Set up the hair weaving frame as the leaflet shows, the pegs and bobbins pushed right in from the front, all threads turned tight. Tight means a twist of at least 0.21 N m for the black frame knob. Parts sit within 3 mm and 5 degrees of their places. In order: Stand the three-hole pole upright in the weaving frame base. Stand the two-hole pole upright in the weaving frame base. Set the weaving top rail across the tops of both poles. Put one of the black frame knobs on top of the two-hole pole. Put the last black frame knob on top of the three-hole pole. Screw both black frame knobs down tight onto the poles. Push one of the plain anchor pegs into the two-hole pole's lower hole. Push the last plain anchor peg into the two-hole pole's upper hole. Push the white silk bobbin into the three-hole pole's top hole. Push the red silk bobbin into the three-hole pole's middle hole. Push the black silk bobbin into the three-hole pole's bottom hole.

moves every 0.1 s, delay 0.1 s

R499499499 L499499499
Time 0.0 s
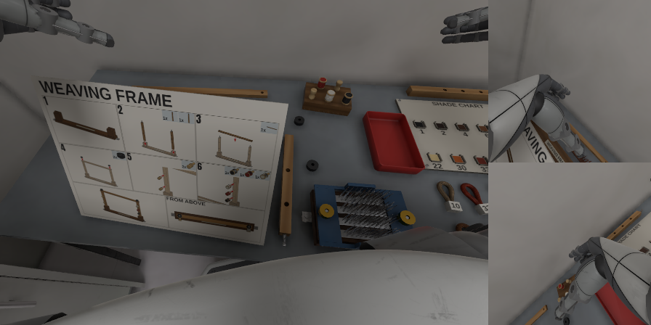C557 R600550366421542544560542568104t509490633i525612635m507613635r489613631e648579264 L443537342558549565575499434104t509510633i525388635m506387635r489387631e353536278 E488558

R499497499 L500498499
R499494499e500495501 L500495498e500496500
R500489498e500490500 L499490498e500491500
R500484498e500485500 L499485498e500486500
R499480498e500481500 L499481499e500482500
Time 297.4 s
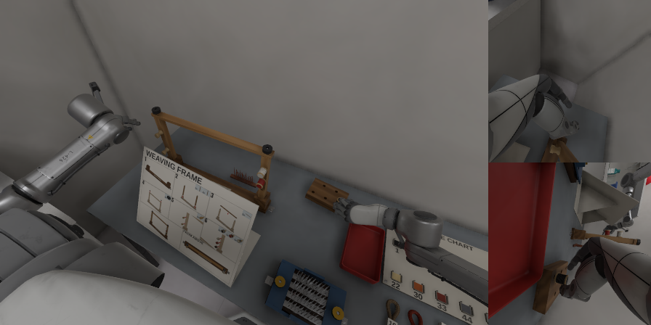C547 R590668357493557582400500492021t514524634i516577636m507547580r489543571e634597245 L398624418542557570582443498018t515473634i516425635m506454579r489456571e372599299 E527548

R499505508
R500502503
hold
hold
R501500499t500503500i500496500
Rt501506500i500493500
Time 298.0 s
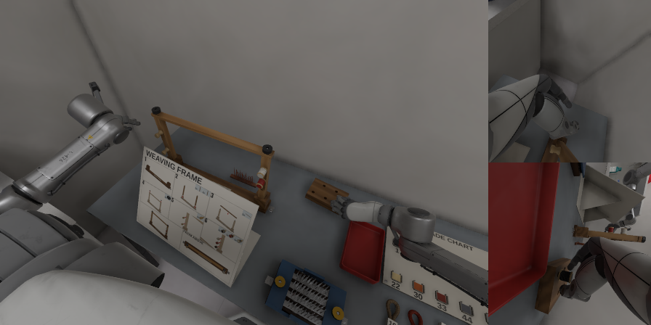C547 R589670361493557582400500492021t514525634i516577636m507547580r489543571e631599249 L398624418542557570582443497018t515473634i516425635m506454579r489456571e371599299 E527548

Rt501509500i500493500
Rt501505500i500493500
Rt501504500i501493500
Rt500501499i500497499
Rt501506498i501493498m500500499r500500499
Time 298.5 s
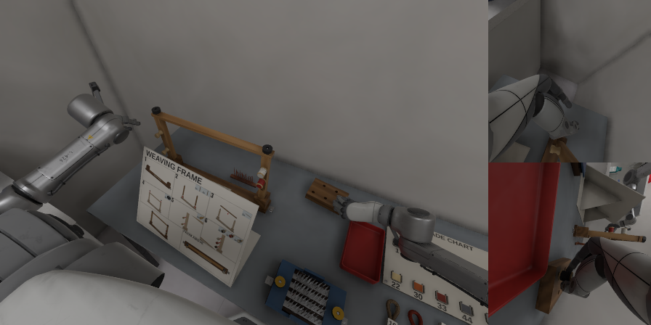C547 R590670361493557582400500492009t515532635i516568636m507547580r489543571e631599249 L398624418542557570582443497018t515473634i516425635m506454579r489456571e372599299 E527548

Rt501511497i501490497m500500496r500500497
Rt501514496i502487496
Rt501513497m500500497r500500497
Rt501513497m500500497r500500497
Rt501513497m500500497r500500497
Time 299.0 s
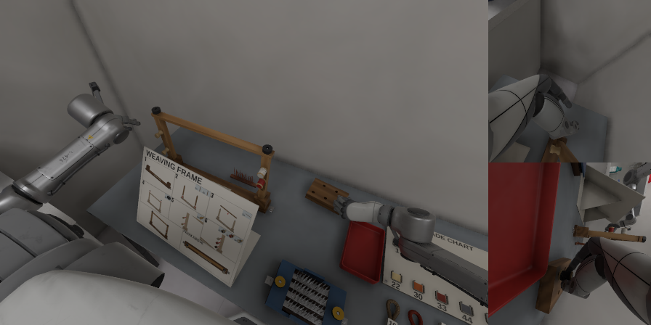C547 R590670361493557582400500492007t516534634i517566635m507547576r489543567e631599249 L398624418542557570582443497018t515473634i516425635m506454579r489456571e372599299 E527548

R500497499t501513496m500500497r500500497
R500490499t501513496m500500497r500501497
R500483499t501513496m500500497r500501497
R500478498t501513496m500500497r500501497
R500475498501500499500t501513496m500500497r500501498
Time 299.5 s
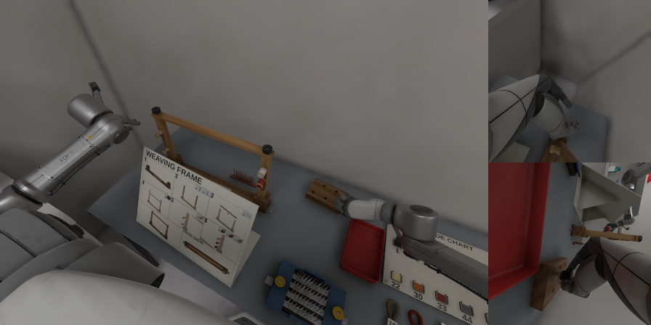C547 R589666361494557582400500492007t516534634i517566636m507548571r489544562e632596248 L398624418542557570582443497018t515473634i516425635m506454579r489456571e371599299 E527548

R496475495505498495500t501513497m500501497
R491480490509495491500t501513497r499502499
R486490486514493486500t501513496
R482500484517492482500t501513496
R475503483518491481500t501513496
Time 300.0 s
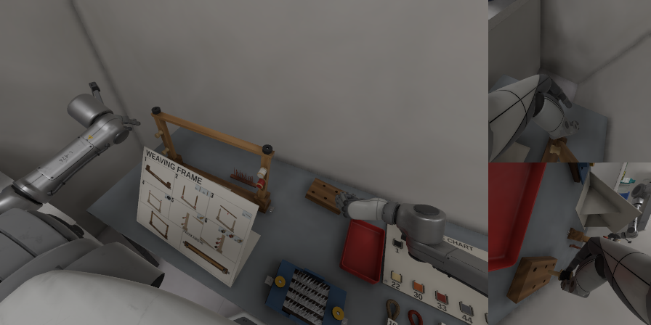C547 R585656357496545589403519486007t516534634i517566636m507549568r489547560e637592243 L398624418543557570582442497018t515473634i516425635m506454579r489456571e371599299 E527548

R469501483519491480500t501513496
R463499483518492480500t501513496
R456498484517493479500t501513496
R451496486516493478500t501513496
R450495488514493477500t501513496e494481545
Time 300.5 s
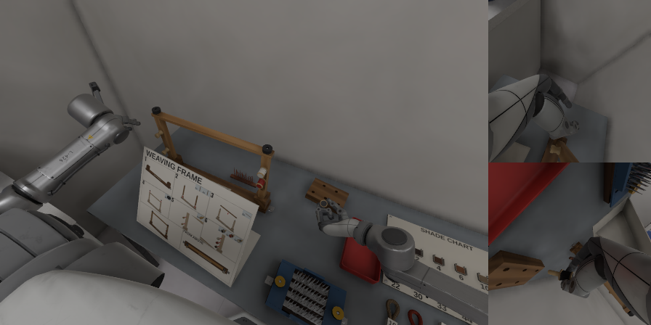C547 R565655350494515599421560486007t516534634i517566636m507549568r488547560e634599239 L398624418542557570582443497018t515473634i516425635m506454579r489456571e372599300 E527548

R451496489511494476500t501513496e489474559
R454497489510494474500t501513496
R455497491508492474500t501513496
R454497495507491475500t501513497
R452499501507488476500t501513497
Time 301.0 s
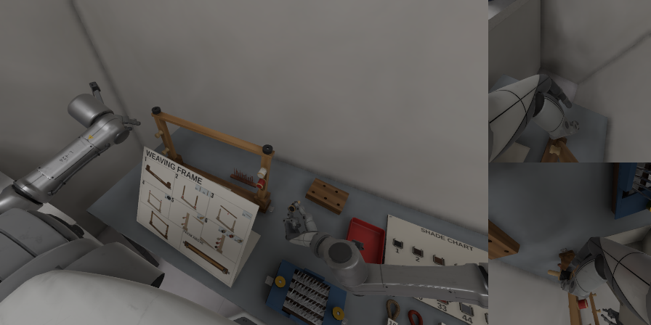C547 R541653345484500599455589492007t516534634i517566636m507549568r488547560e627588268 L399624418542557570582443498018t515473634i516425635m506454579r489456571e372599299 E527548

R452501506507486478500t501513496
R457501510505487482500t501513496
R464501510504489486500t501513496
R475500509503491490500t501513496
R484500508501494493500t501513496e480488517
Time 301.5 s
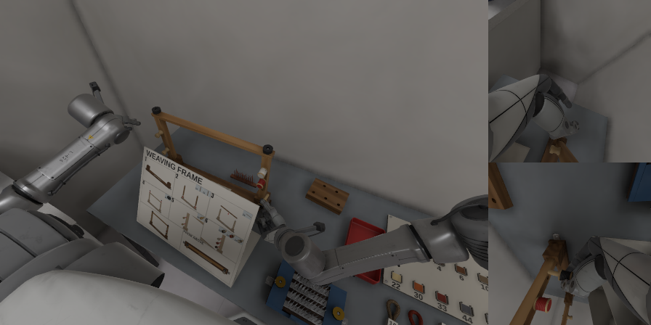C547 R514654349459499591494600498007t516534634i517566636m507549568r488547560e605582292 L399624418542557570582443498018t515473634i516425635m506454579r489456571e372599299 E527548

R492499505500497496500t501513496e487490512
R497499502500499498500t501513496
R499499500500499500500t501513496
Rt501513496
R500499498500500500500t501513496
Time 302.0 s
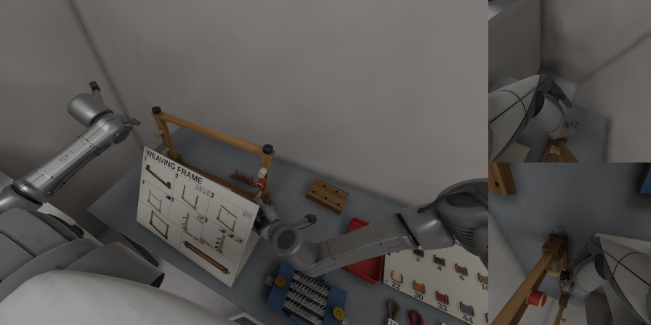C547 R511654351455501589500600499007t516534634i517566636m507549568r488547560e600578297 L399624418542557570582443497018t515473634i516425635m506454579r489456571e372599299 E527548

Rt501513496
R500499499t501513496
Rt501513496
Rt501513496
R501499500501501500500t501513496
R501499502501503500500t501513496
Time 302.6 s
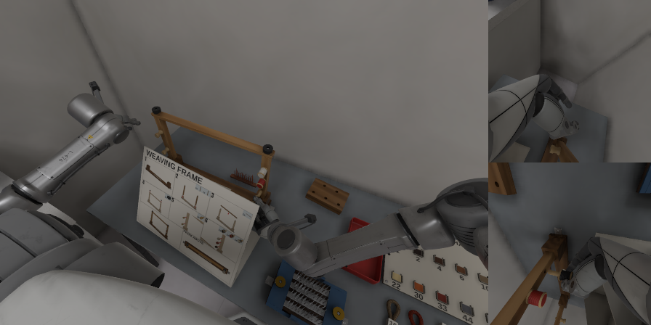C547 R511654351455501589500600499007t516534634i517566636m507549568r488547560e600578297 L399624418542557570582443497018t515473634i516425635m506454579r489456571e372599299 E527548

R501499503t501513496
R502499503t501513497
R502499502t501513497
R502498502t501513496
R502498501t501513496
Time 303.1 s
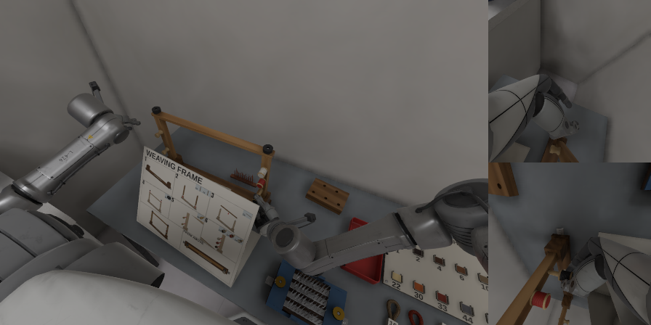C547 R512654353457500591500600499007t516534634i517566636m507549568r488547560e599579297 L399624418542557570582443497018t515473634i516425635m506454579r489456571e372599299 E527548

R502499501t501513496
Rt501512496
Rt501512496
Rt501512496
Rt501513497
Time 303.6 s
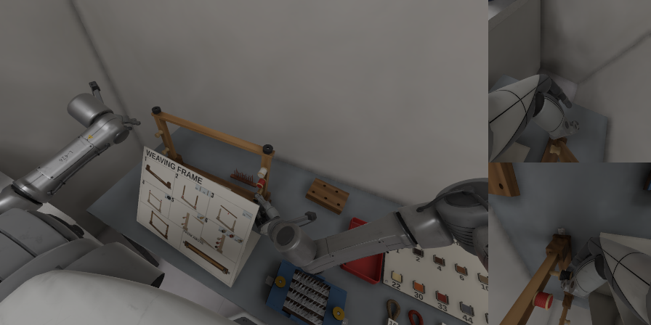C547 R512654354458500591500600499007t516534634i517566636m507549568r488547560e599579297 L399624418542557570582443497018t515473634i516425635m506454579r489456571e372599299 E527548

Rt501513497
Rt501513497
R501499500t501513496
R503499505t501513496
R506499509t501513496
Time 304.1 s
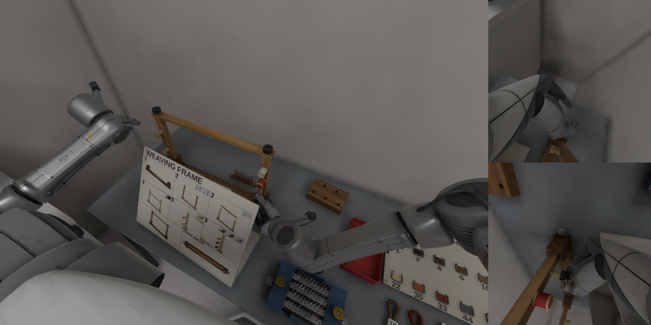C547 R512654355457500591500600499007t516534634i517566636m507549568r488547560e599579297 L399624418542557570582443497018t515473634i516425635m506454579r489456571e372599299 E527548

R507499510t501512496
R506499509t501512496
R504499506t501512496
R502499502t501512497
Rt501512497
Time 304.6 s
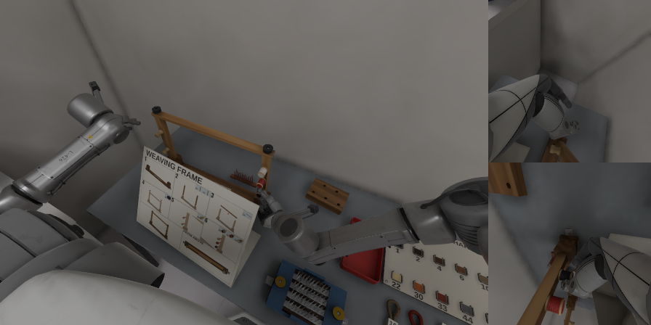C547 R515654359458500591500600500007t516534634i517566636m507549568r488547560e600577297 L399624418542557570582443497018t515473634i516425635m506454579r489456571e372599299 E527548

Rt501513497
Rt501513496
Rt501513496
Rt501513496
Rt501512497
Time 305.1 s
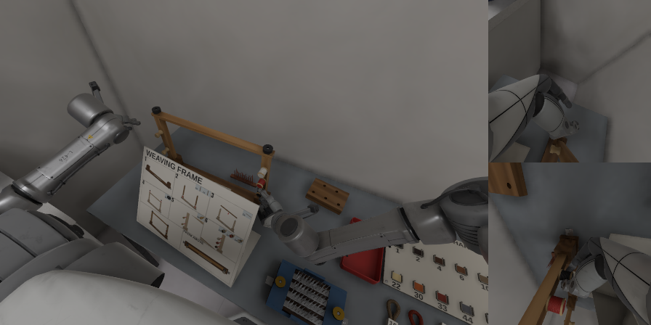C547 R515654360458500591500600499007t516534634i517566636m507549568r488547560e601577297 L399624418542557570582443497018t515473634i516425635m506454579r489456571e372599299 E527548

Rt501509497i502490497
Rt500503499i500497499
Rt500499500i500501500
hold
hold
Rt500499500i500501500
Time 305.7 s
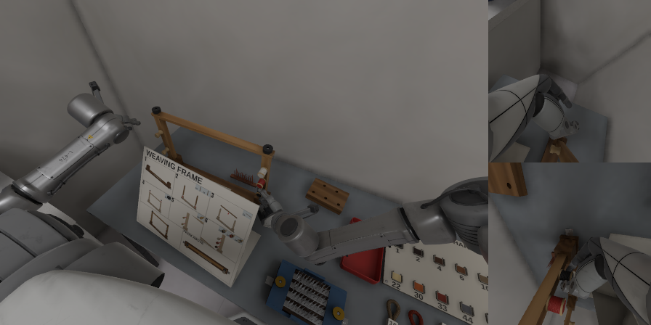C547 R515654360458500591500600500010t516533634i517568636m507549568r488547560e600577297 L399624418542557570582443497018t515473634i516425635m506454579r489456571e372599299 E527548

Rt500497500i500503500
Rt499493500i499507500m500499503r500499503
Rt499492500i500508500m500497505r501497507
Rt499495500m500499508r501497507
R501499498m500500507r500498506
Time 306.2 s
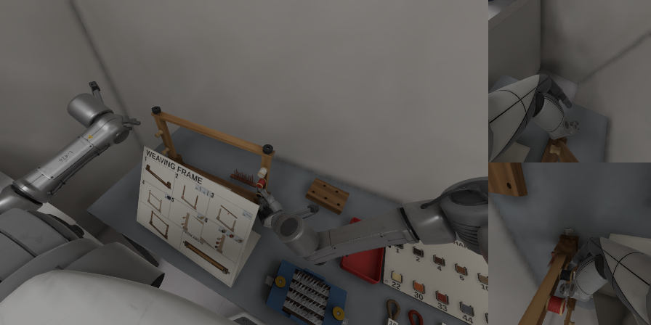C547 R515654360457500591500600500020t514525634i516576636m507546572r489544565e600577297 L399624418542557570582443497018t515473634i516425635m506454579r489456571e372599299 E527548

R503499494m500501506r500500504
R506499488r500500503
R510499480m500500502
R513498475500501501500
R514496476498506505500
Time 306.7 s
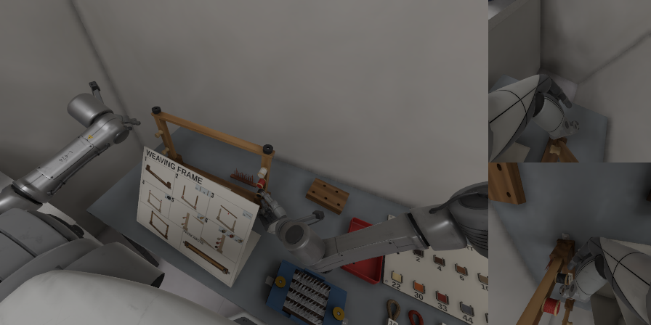C547 R518654353458501591500600499022t514524634i517578636m507547579r489543571e604578295 L399624418543557570582442497018t515473634i516425635m506454579r489456571e372599299 E527548

R514494480496511509500
R513492484494515513500
R513490488492518515500e512508487
R512489491492520516500
R510489494492520516500
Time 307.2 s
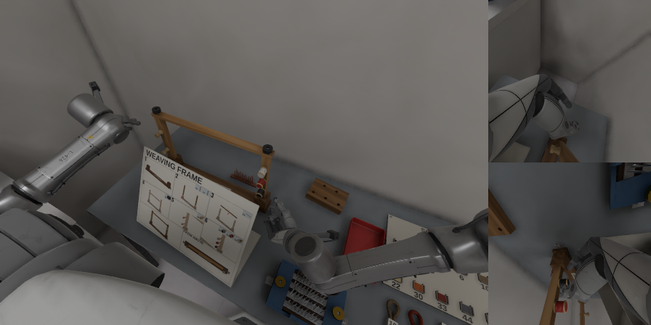C547 R525651345478504597481598492022t514524634i517578636m507547580r489543571e612582287 L399624418543557570582443497018t515473634i516425635m506454579r489456571e372599299 E527548

R506493496495512510500
R503497498499504504500
hold
hold
hold
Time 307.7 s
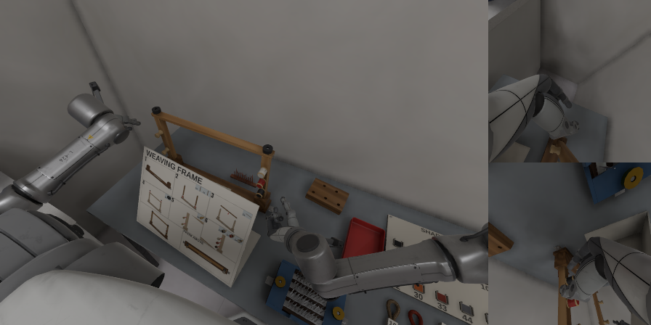C547 R529648344496509599464593490022t514524634i517578636m507547580r489543571e615585284 L399624418543557570582443497018t515473634i516425635m506454579r489456571e372599299 E527548

Rt499496501i500505501m499500505
Rt498486502i501516502m499504523
Rt496475501i504526501m498526545
Rt496472498i508526498m499551547
Rt497480497i507517497m500559528
Rm502536508
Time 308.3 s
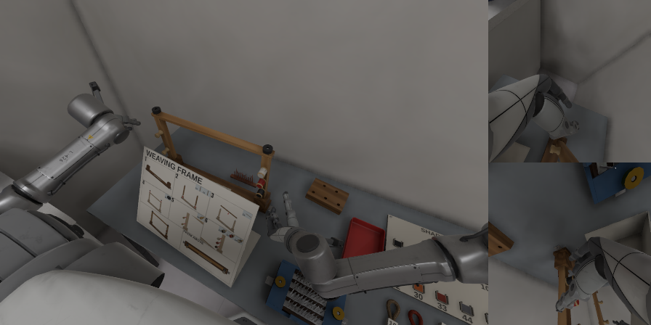C547 R529648344496509600464593490073t510499636i521605637m504572627r489543571e615585284 L399624418542557570582443497018t515473634i516425635m506454579r489456571e372599299 E527548

Ri502503499m502518500
hold
hold
Lt499504501i500495501m500499505
Lt497515503i501483503m499494525
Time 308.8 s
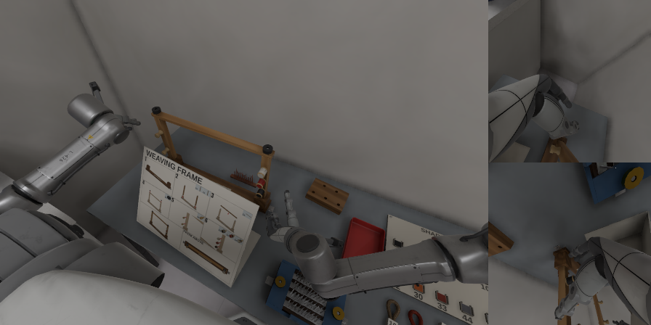C547 R529648344496509600464593490104t509490633i526612635m507612635r489543571e615585284 L399624418542557570582443497018t515473634i516424635m506454580r489456571e372599299 E527548

Lt495527501i503473501m498470547
Lt495530498i507472498m499443546
Lt497521496i506482497m500448526
Li506491498m502464506
Lm502485500
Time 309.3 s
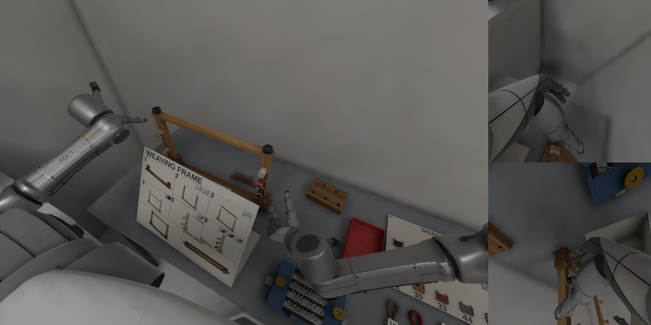C547 R529648344496509600464593490104t509490633i526612635m507612635r489543571e615585284 L399624418542557570582443497098t509508634i523390635m505398635r489456571e372599299 E527548

Lt500502500m501493500
hold
hold
R502494498498502502500t501505501i500496501m500498500 L501493499499504503500t501495501i500504501m500503500
R504488498495505504500t501508501i500493501m500495500 L502487499498509506500t501492501i500507501m500506500
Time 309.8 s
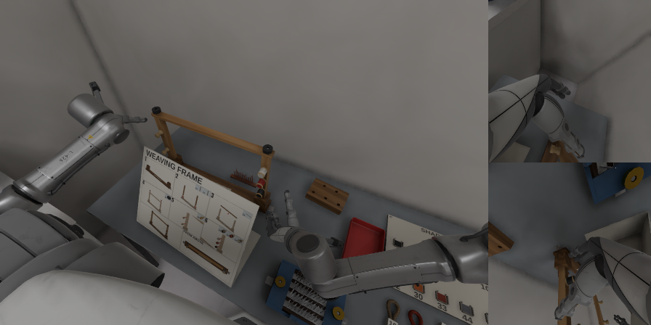C547 R529648344496509600464593490104t509490633i526612635m507612635r489543571e615585284 L399624418542557570582443497104t509511633i526388635m507387635r489456571e372599299 E527548

R507482498490509507500t502510501i500491500m500492500 L504482500498516510500t502490500i500510500m500509500
R509477497486512511500t502510500i500490500m500490500 L505480501497521512500t502490500i500510500m500510500
R510473497484514513500t502510500i500490500m500489500 L506477501496522514500t502490500i500510500m500511500e487463510
R510472498484515513500t502510500i500490500m500489500 L507477501496523515500t502490500i500510500m500511500e488461511
R509469500484516513500t502511500i500490500m500490500 L509477501496523515500t502490500i500511500m500510500e491462512
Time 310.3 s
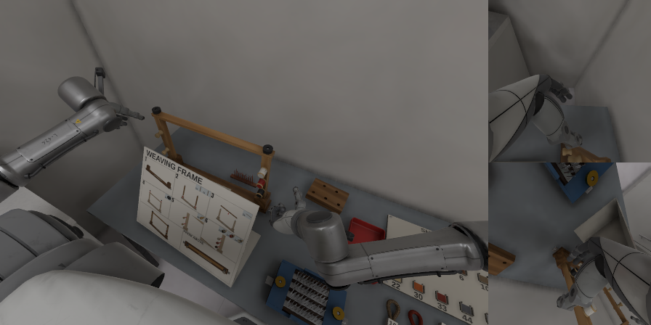C547 R534638343512532594444580479075t511506634i526596636m507598635r489543571e619576284 L401614418549571550587461471075t511494634i526404636m507402635r489456571e366585302 E527548

R508467501484516512500t502511500i500490500m500490500 L511476501496523515500t502489500i500510500m500510500e494463513
R505464502484516512500t501509500i500490500m500489500 L513474501497522515500t502490500i500505500m500510500e497462515
R503462504484516512500t500502500i500496500m500495500 L515473501497521515500t500497500i500505500m500505500
R500459507484516513500t500502500i500496500m500495500 L517473501496521515500t500498500i500504500m500505500
R497456510484515513500m500499500 L519475502496520515500i500502500m500501500
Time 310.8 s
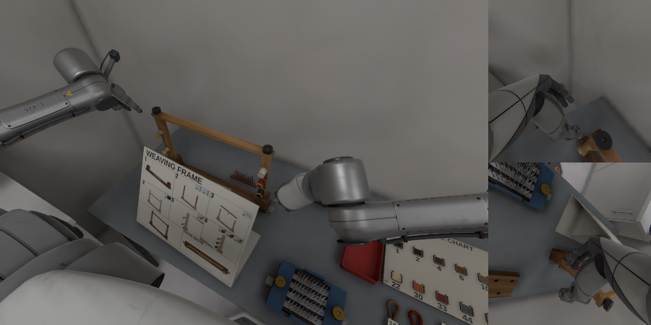C547 R537620344526563574421558479050t513518634i526583636m507584635r489543571e623557286 L408602418542587525576482437049t513482634i526416636m506416635r489456571e363564309 E527548

R493456513484515513500t500506499i500495499m500497499r500500499 L520478502496520515500t500494499i500503499m500503499r500500498
R489457515484515514500t500501500i500500499m500498500r500500501 L521480502496520515500t500499500i500501500m500501500r500500501
R486459518484515514500i500501500m500499500r500500501 L521483500496519515500t500498500i500502500m500501500r500500501
R484464520484515515500 L520487498497518515500t500501501i500499501
R482475522484515515500e481490514 L518492497498517513500i500499500
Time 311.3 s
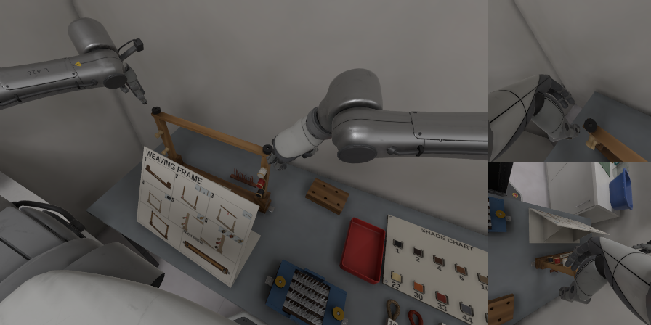C547 R533600351524585547406533489044t514521634i526581635m507581635r489543571e619537290 L417593419522597508554494416044t514479634i526419635m506419635r489457571e367545319 E527548

R482485523483516514500 L517497497498515511500t500501500
R482493523483516513500 L515504498498512509500
R484500523485515512500 L513509499498509508500
R487505520487513510500 L510513499499506505500
R490508515490510508500 L506513498500503502500
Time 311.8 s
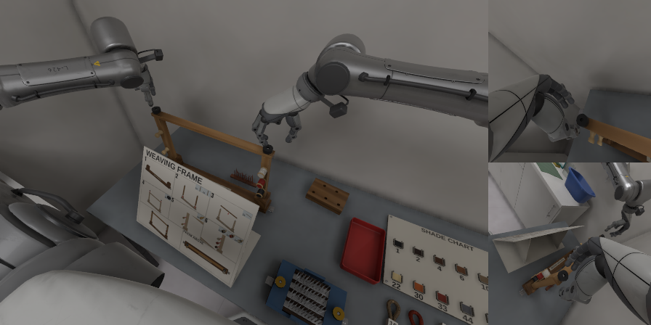C547 R523593363509599513401507512045t514520634i526581635m507581635r489543572e609537298 L425594418502600500531500405045t514480634i526419635m506419635r489456571e372544325 E527548

R493509508494507506500 L503509497
R496510503497504503500 L501504497500500500500
R499507501499502501500
R500504500500501501500
hold
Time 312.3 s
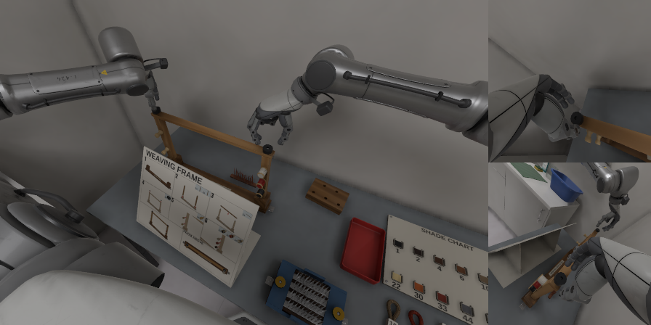C547 R519599368500600500403500523045t514520634i526581635m507581635r489543572e604543301 L426599418500600500529500404045t514480634i526418635m506419635r489456571e372548327 E527548

hold
hold
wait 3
L500498497
hold
hold
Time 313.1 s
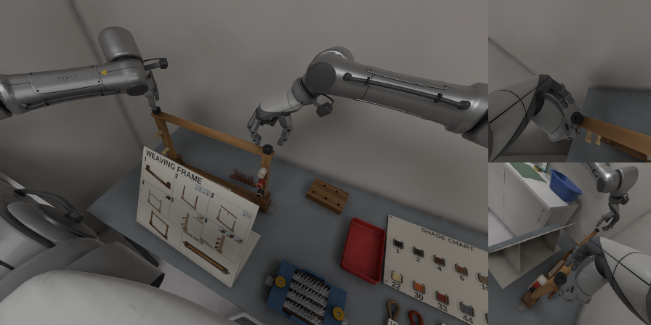C547 R519599368500600500403500523045t514520634i526581635m507581635r489543572e604544301 L426599418500600500529500404045t514480634i526418635m506419635r489456571e372548326 E527548

hold
R500505497 L500505498
R500512496 L499512497
R500514496 L499514497
R499512496500500500500 L500511497
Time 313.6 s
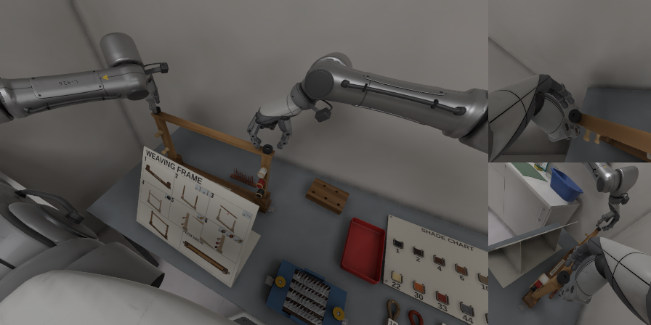C547 R519603367500600500403500523045t514520634i526581635m507581635r489543572e604546301 L426602417500600500529500404045t514480634i526418635m506419635r489456571e372549326 E527548

R499507496e498502501 L500506497
hold
hold
hold
R501498499t500501500i500498500m500499500 L501498499t500499500i500502500m500501500
R501498500t501505500i500495500m500495500 L502498499t501495500i500505500m500504500
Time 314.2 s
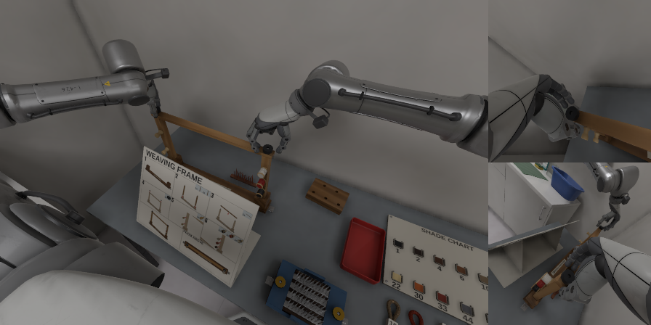C547 R518605367500600500403500523045t514520634i526581635m507581635r489543572e604547300 L426605417500600500529500404045t514480634i526418635m506419635r489456571e372551326 E527548

Ri500495500 Li500505500
Rt501504500i500495500m500495500 L500500498i500505500m500504500
R501499498t501504500i500495500m500495500 L500499498t501497500i500505500m500504500
Ri500495500m500495500 Lt500497500i500505500m500504500
Rt501503500i500495500m500495500 Lt501497500i500505500m500504500
